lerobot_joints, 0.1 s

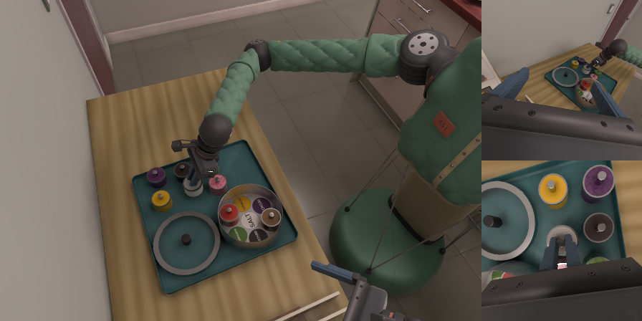R joints 64 51 -57 108 -123 91 52, 836 -297 82, 42 -3 -91, -7 -100 0, 14. L joints 61 52 -38 115 -91 51 -6, 791 175 340, 52 -79 -33, -84 -54 -3, 110. Torso joints 541. Camera 950 249 950, -26 -51 -82, -89 46 -1
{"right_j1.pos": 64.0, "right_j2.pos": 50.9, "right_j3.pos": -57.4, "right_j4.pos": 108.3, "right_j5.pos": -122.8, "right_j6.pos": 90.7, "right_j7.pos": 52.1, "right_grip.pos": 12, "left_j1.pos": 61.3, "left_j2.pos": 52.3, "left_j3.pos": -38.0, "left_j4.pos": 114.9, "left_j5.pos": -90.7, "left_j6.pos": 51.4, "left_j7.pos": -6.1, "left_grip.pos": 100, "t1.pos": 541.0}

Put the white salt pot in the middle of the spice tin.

{"right_j1.pos": 66.3, "right_j2.pos": 49.9, "right_j3.pos": -56.5, "right_j4.pos": 110.2, "right_j5.pos": -120.8, "right_j6.pos": 94.0, "right_j7.pos": 52.5, "right_grip.pos": 6, "left_j1.pos": 61.3, "left_j2.pos": 52.3, "left_j3.pos": -38.0, "left_j4.pos": 114.9, "left_j5.pos": -90.7, "left_j6.pos": 51.4, "left_j7.pos": -6.1, "left_grip.pos": 100, "t1.pos": 541.0}
